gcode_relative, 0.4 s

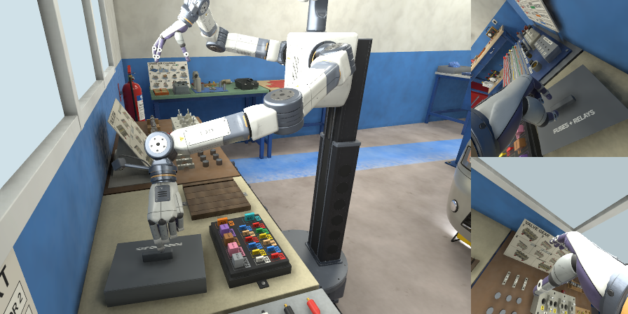R 596 -63 1261, 0 0 -100, 100 0 0, 96, tips 15 -12 123, 21 106 124, 4 106 125, -13 107 122, -28 104 102. L 647 551 898, -1 0 -100, -1 -100 0, 16, tips 15 -25 125, 15 -69 125, 6 -43 74, -10 -41 66, -21 -39 59. Base. Camera 579 1133 1352, -17 -90 -39, -98 19 0

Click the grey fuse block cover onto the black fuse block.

T2 G91 G1 X5.2 Y0.3 Z-7.0 A1.0 B0.1 C0.0 S15.1
T2 M100 (thumb) -0.1 -0.9 0.0
